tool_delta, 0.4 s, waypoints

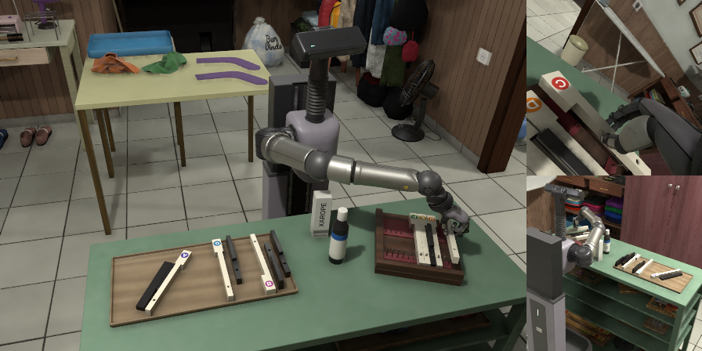R 555 860 1011, 4 100 4, 98 -3 -18, 10, tips 12 28 105, 20 50 105, 5 50 105, -9 36 47. Base. Camera 945, 1 55 83, 100 -2 0

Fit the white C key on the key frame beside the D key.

R499499500500500500490t501515495i499493498m500491496r500500500
